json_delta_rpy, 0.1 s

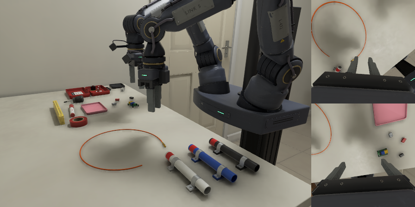R 508 -77 132, 0 0 -100, 0 -100 0, 110. L 523 149 103, -1 0 -100, -76 -65 1, 30. Camera 751 703 305, -37 -88 -31, -92 39 -1

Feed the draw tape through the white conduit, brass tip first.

{"left": {"position": {"x": 4.0, "y": -6.4, "z": -15.7}, "rotation": {"roll": -0.4, "pitch": 0.0, "yaw": -4.1}}}
